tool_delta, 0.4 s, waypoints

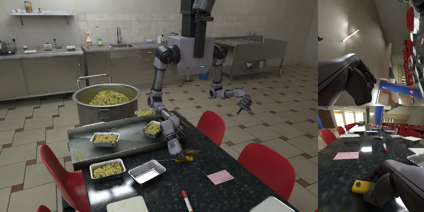R 168 826 1119, 52 85 3, -2 5 -100, 15, tips 16 24 124, 22 64 125, 5 44 66, -11 41 59, -27 38 54. L 554 552 1226, 24 11 -96, 76 60 26, 0, tips 21 -44 81, 20 -45 124, 5 -43 75, -11 -40 66, -27 -38 60. Base. Camera 1599, 1 40 92, 100 -1 0

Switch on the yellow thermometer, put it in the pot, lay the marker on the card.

R530514472497501497485t504528491i498476490m500501497r500502496l500501498 L514509547500509501500t500499500i500499501m500500500r500500500l500500501
